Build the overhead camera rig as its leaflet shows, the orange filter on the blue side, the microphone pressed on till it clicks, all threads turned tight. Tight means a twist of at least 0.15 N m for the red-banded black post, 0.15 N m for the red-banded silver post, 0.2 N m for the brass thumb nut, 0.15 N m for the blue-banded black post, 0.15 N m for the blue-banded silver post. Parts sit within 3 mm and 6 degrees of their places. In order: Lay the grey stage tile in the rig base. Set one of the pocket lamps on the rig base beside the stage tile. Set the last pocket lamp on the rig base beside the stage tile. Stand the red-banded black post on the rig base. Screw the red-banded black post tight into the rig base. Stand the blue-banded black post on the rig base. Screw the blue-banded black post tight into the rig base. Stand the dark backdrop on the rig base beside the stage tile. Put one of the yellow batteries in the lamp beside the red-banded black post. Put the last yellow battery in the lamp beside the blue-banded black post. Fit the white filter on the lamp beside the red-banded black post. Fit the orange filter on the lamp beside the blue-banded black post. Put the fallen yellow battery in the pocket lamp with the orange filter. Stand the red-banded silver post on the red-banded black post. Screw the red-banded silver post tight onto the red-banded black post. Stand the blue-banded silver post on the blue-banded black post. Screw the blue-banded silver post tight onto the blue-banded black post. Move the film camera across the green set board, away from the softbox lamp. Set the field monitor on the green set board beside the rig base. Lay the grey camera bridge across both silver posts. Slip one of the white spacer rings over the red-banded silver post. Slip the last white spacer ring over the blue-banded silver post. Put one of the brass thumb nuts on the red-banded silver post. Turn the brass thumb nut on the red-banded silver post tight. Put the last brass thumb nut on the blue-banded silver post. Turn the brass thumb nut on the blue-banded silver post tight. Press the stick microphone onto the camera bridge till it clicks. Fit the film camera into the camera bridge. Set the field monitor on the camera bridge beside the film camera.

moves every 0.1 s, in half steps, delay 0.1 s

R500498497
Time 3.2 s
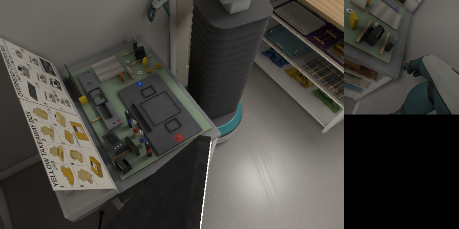C558 R475754571500600500408500461096t515488623i521606624m504606625r487607622l472604602e566725614

R490490490
R476478482501500498500
R457464471
R443452463502502497500
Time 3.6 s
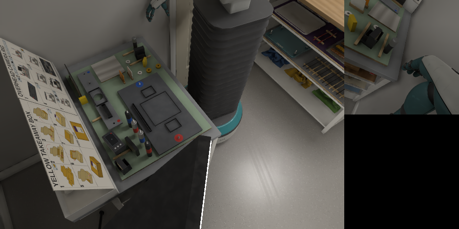C558 R472752569500600500408500461096t515488623i521606624m504606625r487607622l472604602e563727612

R435444457502502494500
R430440453502502494500
R429438452
R429438452502502497500
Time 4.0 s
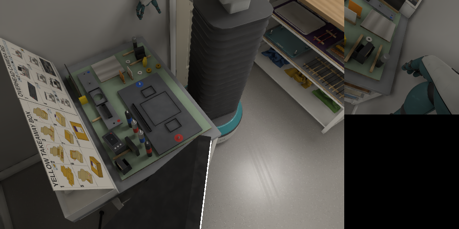C558 R459741561504600501407504462096t515488623i521606624m504606625r487607622l472604602e544736594

R430438453504502495500
R433440456
R443446463502500497500
R454456471
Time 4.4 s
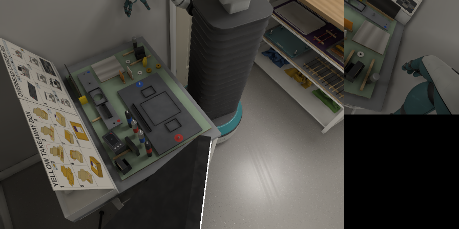C558 R445730552506600503407507463096t515488623i521606624m504606625r487607622l472604602e522734573

R471470481501500498500
R487486490
hold
R504498498
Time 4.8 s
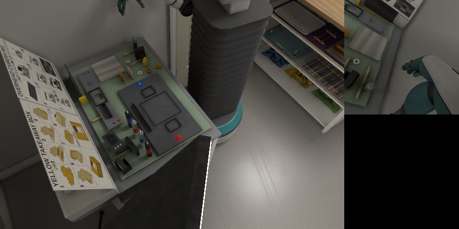C558 R440725549508600503407509463096t515488623i521606624m504606625r487607622l472604602e512730566

hold
hold
Rr500498500
Ri501500500m501500500r500475500l501490505
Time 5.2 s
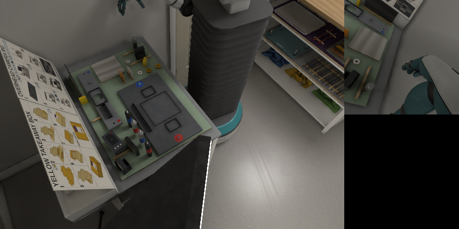C558 R440725549508600503407508463096t515488623i521606624m504606625r487607622l472604602e512730566

Ri502500500m502500500r501445484l504460505
Ri502500500r502442458l507438483
Rr502465448l506450456
Rr501489468l503478457
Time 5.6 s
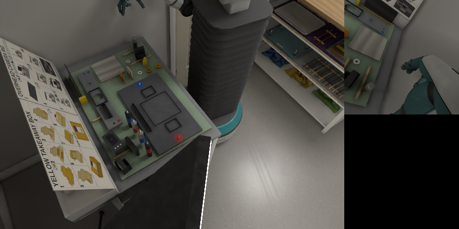C558 R440725549508600503407508463096t515488623i523605624m506606625r489544591l478548596e512730566

Rl500499478
Rr501500498l500501494
Rr501500498l501500498 B500500502
Rr500500498l501500498 B501502512
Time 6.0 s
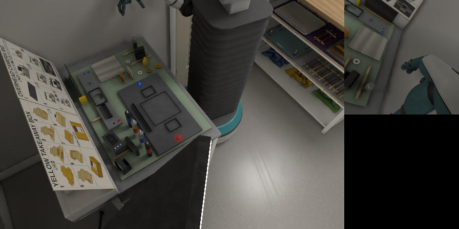C558 R440725549508600503407508463096t515488623i523606624m506606625r490540570l479538563e512730566

Rr500500498 B503506529
Rr500500498l500500499 B506510547
Rr500500498l500500499 B507513559
B507514564
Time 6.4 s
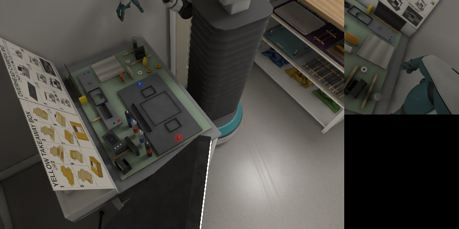C558 R439725535507600504411508455096t515488623i523606624m506606625r490540567l479538561e510730560

B506513559
B505510547
B503506528
hold
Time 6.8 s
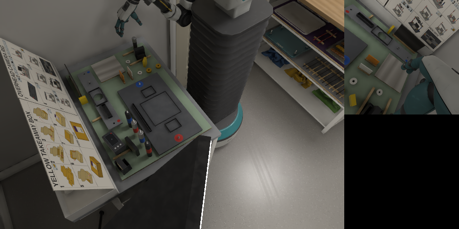C558 R441725509507600505419509442096t515488623i523606624m506606625r490540567l479539560e507730545

hold
hold
hold
hold
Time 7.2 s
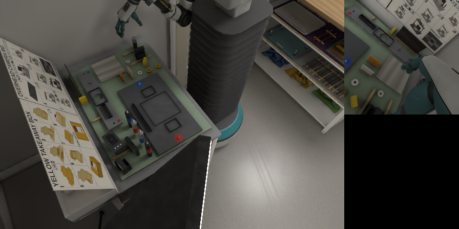C558 R441725510507600505420508441096t515488623i523606624m506606625r490540567l479539560e507731544

hold
hold
hold
hold
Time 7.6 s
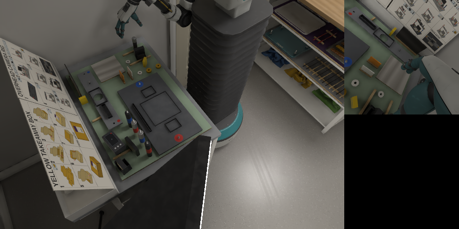C558 R441725509506600505420508441096t515488623i523606624m506606625r490540567l479539560e507730544

R503500500
R504510498e499512502
R502524497e499528502
R503540500e498544503
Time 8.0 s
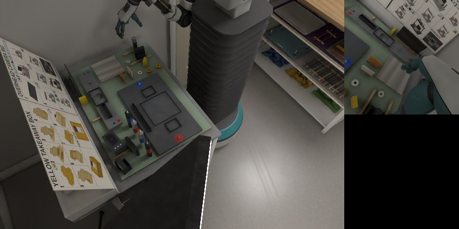C558 R441727509506600505420508441096t515488623i523606624m506606625r490540567l479539560e507731544

R501550498e500550507
R501554498e502552507
R501546498e499548504
R503540500e496546502
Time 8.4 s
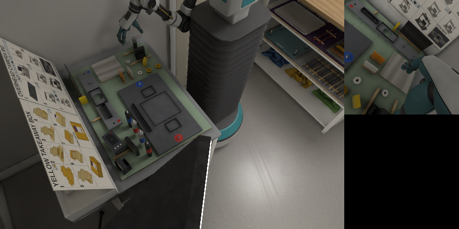C558 R441738509507600505420508441096t515488623i523606624m506606625r490540567l479539560e508740545

R503536500e493544500
R503540500e494548501
R501540498e493548500
R501542498e494548501
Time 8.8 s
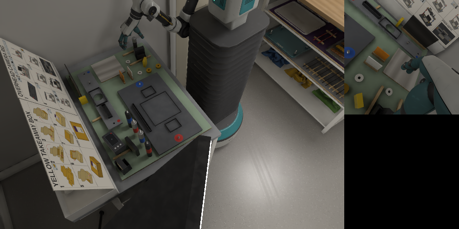C558 R441747509507600505420508441096t515488623i523606624m506606625r490540567l479539560e508750545

R501540498e494548501
R503536500e491546498
R504524498e486542495
Re488524496
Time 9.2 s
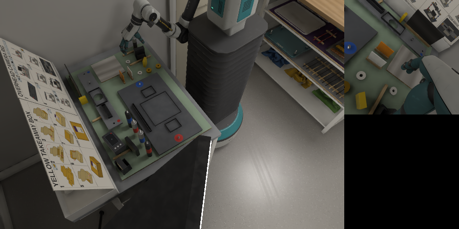C558 R441755509506600505419508441096t515488623i523606624m506606625r490540567l479539560e507760544

hold
R503494500
hold
hold
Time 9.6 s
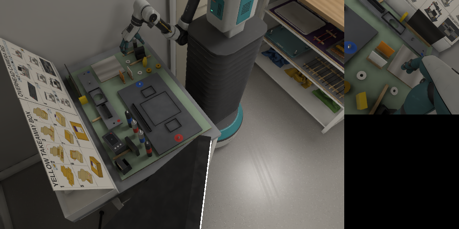C558 R441756509506600505420508441096t515488623i523606624m506606625r490540567l479539560e505762543

hold
R483504492501500498500t500509501i500488501m500491500
R462510484502502497500t500512501i500485501m500488500
R438516476504502495500t500514501i500487500m500488500
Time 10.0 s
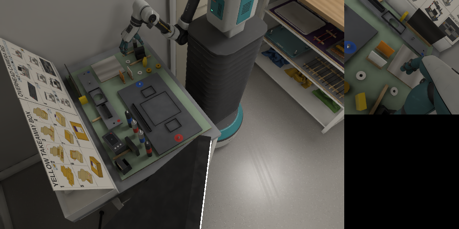C558 R439756508507600506420509441091t515493624i523597626m506601625r490540567l479539560e505762543

R424520471504502495500t500512500i501489500m500488500
R414522468504502495500t500512500i501488500m500488500
R411522466504504495500t500512500i500488500m500488500
R409522465504504495500t500511500i500488500m500488500
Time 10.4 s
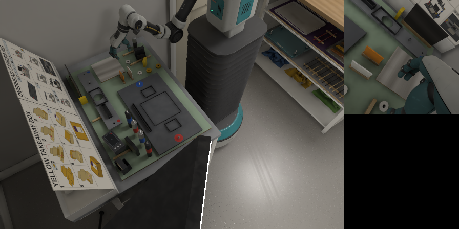C558 R423761503512599508419514443059t515509624i524581625m506585625r490540567l479539560e494757542

R409522465505502494500t500510500i500488500m500488500
R408522467505502494500t500509500i500495500m501488500
R411522466504502495500t500509500i500496500m501495500
R412522467502504497500t500503500m500496500
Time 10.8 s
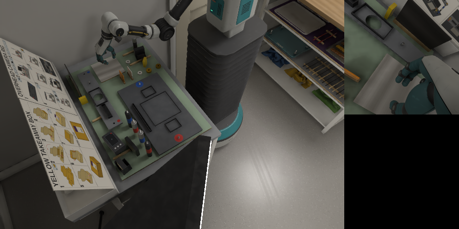C558 R404766496518598511419521445033t515522625i524570625m506570626r490540567l479539560e482748536

R418520469504504498500i500499500m500499500
R432514474504502498500t500505499i499496499m500495499r500501499l500501499
R449510477502500497500t500502500i500499500m500499500
R471504486t500505499i500497499m500497499
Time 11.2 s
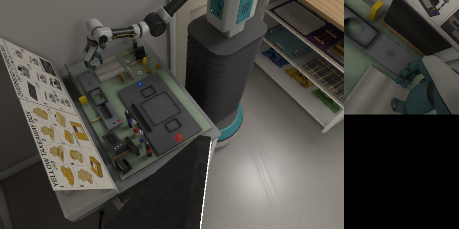C558 R389770491521597514419525447025t515527624i523566625m507566625r490540566l479539560e471733529

Rt500499500i500501500m500501500
hold
hold
hold
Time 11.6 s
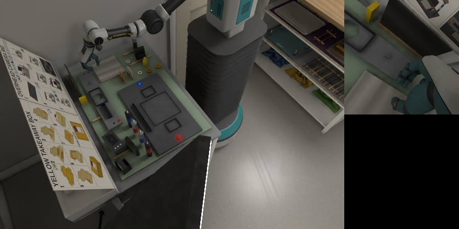C558 R386771490522597514419526447025t515527624i523567625m507566625r490540566l479540559e468727526

R503498500
hold
R506496499
hold
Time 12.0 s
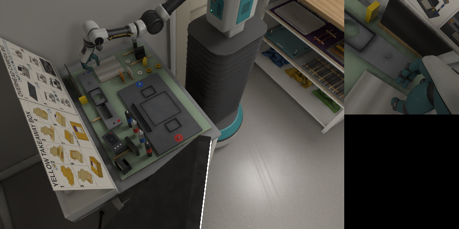C558 R386771490522597514419526447025t515526624i523567625m507567625r490540566l479540559e468727526

hold
hold
R503520500
R503542500500502503500
R503552500
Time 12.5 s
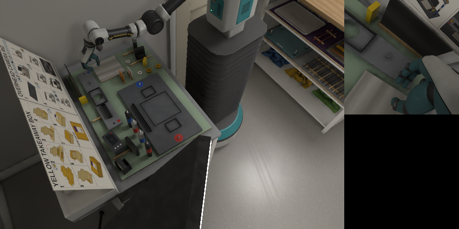C558 R386772489521597514419525447025t515526624i523567625m507567625r490540566l479540559e468727527

R504542501
R509522504
R518508509
R522496511
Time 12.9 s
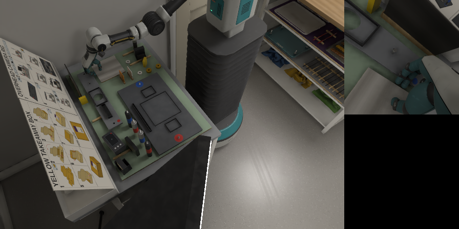C558 R387781490521597514418525448025t515526624i523567625m507566625r490540566l479540559e470730527

R520498513m500501500
R520496513
R520496513
R523498512
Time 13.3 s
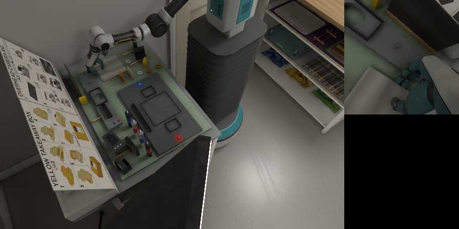C558 R390781492520597513418524448026t515526624i523567625m507568625r490540566l479540559e473736530

R522496511
R522496511
R519498511m500499500
R519498511
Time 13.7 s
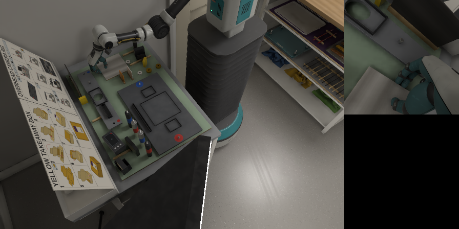C558 R394781494520597514418524448026t515526624i523567625m507568625r490540566l479540559e476740532

R519498511
R514498508i501500500
Ri501500500
Ri500499501
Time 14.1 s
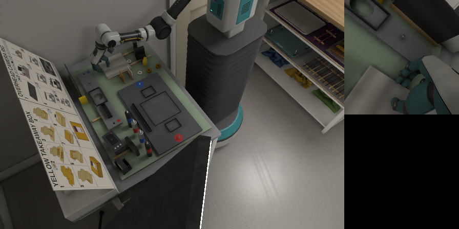C558 R397781496520597513418524448028t515526624i524569625m507570626r490540566l479540559e478743535

hold
Ri500498500m499496499
R508500503
R508498503i500497499m499495499
R508496503
R508494503m500494499
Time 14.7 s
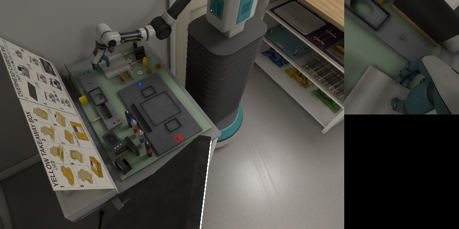C558 R397781496520597513418524448028t515526624i524568626m506570626r490540566l479540559e478744535

R508490503i499498500m500493499
R508484503i499497499
R508478503m500491498
R506474502i499496499m500490497
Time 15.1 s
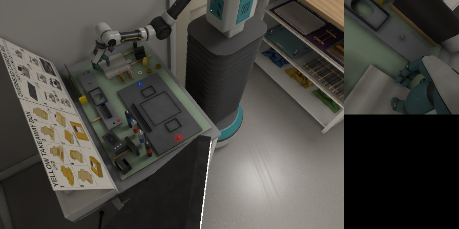C558 R397779496520597513418524448029t515526624i524569626m506572627r490540566l479540559e478744535

R508472503499500502500i499495499m500489496
R511470506495500506500m500489496
R514468508493500512500i500501500m500488495
R517466510492500514500
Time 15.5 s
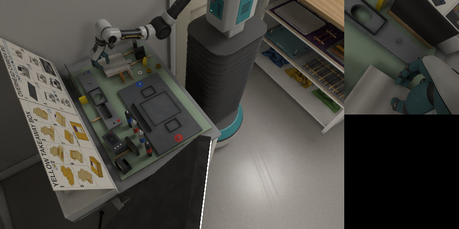C558 R398774497518598511418521447027t515526624i523565625m506571627r490540566l479540559e478744536

R520464510491500516500m500488495
R523464512488500516500m500487495
R526464515489500519500i501502500
R531464518487500520500i501502501m500487496
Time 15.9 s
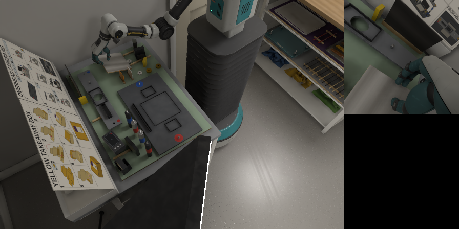C558 R400767498506600504416507446027t515526624i523566625m506570626r490540566l479540559e482749541

R535466521487500520500i501503501m499486495
R536468522486500519500
R538472523486500519500m499485495
R539474524487500520500
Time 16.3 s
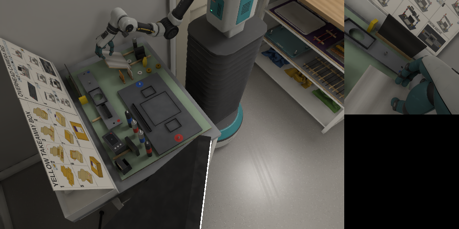C558 R404760501491599494416489446027t515526624i524566625m507570626r490540566l479540559e489756549

R543478527489500519500m499484495
R544482525489500519500i500504501m499484494
R544486528487500520500m499483494
R544490528487500520500
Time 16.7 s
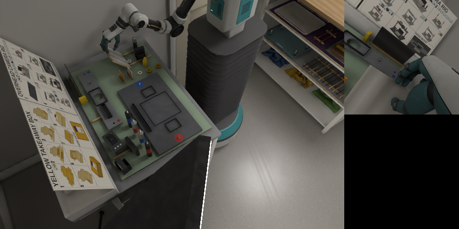C558 R411754505475596485420471448027t515526624i524566625m506570626r490540566l479540559e497761560

R546494529486500519500
R546496529487500518500i501505501m499483493
R544500528487500518500m499483493
R543504527490502517500i501506501m500482493
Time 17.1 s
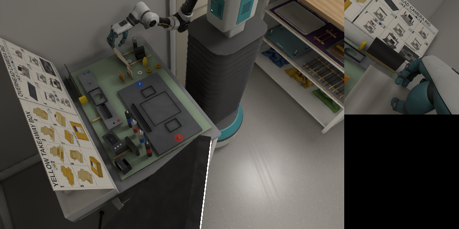C558 R419750510461588475426453452026t515526624i523565625m506569626r490540566l479540559e508764574

R541500523489502519500i500501500m501501501
R537496520489500519500i499498499m501512505
R532498517490500517500i499497499m500513505
R528500516489500514500
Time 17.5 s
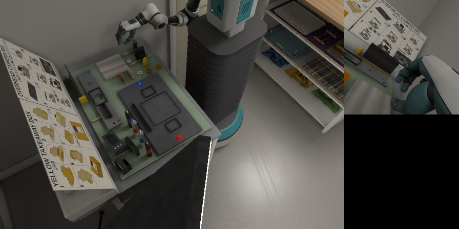C558 R426751516450581468432441457023t515526624i524570626m507559623r490540566l479540559e520764587

R525500513493500510500i500499500m500503501
R523498512
R520494507499500502500
R514490505499500502500
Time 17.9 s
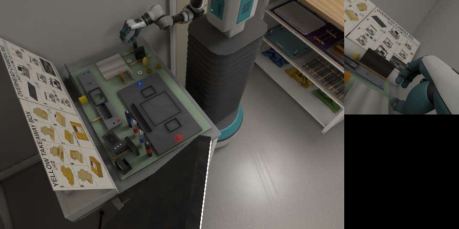C558 R431751519445575464437434460026t515526624i523568625m506567625r490540566l479540559e528761595

R507488500498500506500
R501490498493500512500
R500496497490500513500
R501498496494500508500
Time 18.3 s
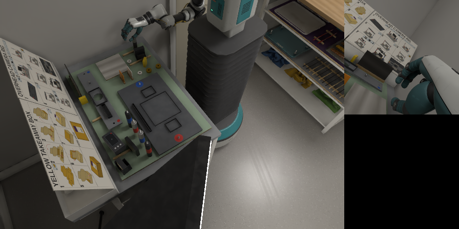C558 R433749520441572463439430461026t515526624i524568625m506567625r490540566l479540559e530760598

R501498496
hold
hold
hold
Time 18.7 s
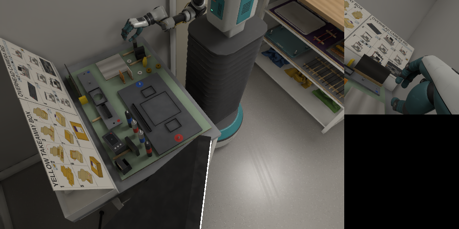C558 R432749520439569461442427463026t515526624i524568625m506567625r490540566l479540559e531760599

hold
R499498494
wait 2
R501498496
hold
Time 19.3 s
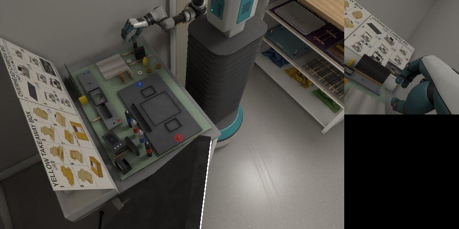C558 R432749519439569461442427463026t515526624i524568625m506567625r490540566l479540559e531760598

hold
R501496496
R496494495501500498500
R492492491504500495500
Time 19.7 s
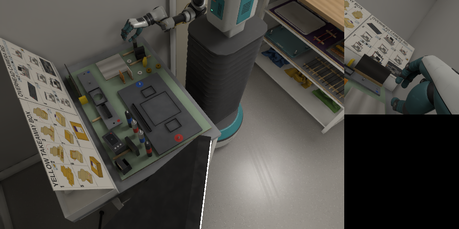C558 R432749519439569461442427463026t515526624i524568625m506567625r490540566l479540559e531760598

R490492490505500494500
R491492488506500492500t500498500i500501500m500502500
R491494488510500487500
R488494489513500480500i500501500
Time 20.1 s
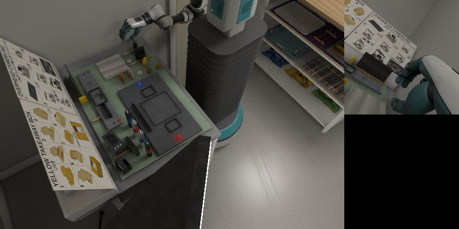C558 R430748518443573463438432461028t515525624i524568625m506568625r490540566l479540559e527761594

R488496489516500475500
R488496489519500471500
R490500490520500470500
R492502491521500468500
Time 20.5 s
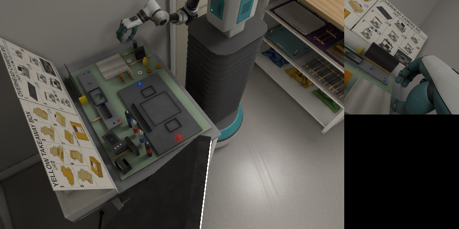C558 R428748516457586472428448454029t515524624i524569625m506569625r490540566l479540559e517763587

R493504492522498467500
R496506492523498465500
R498506496520500470500
R501506496515500476500
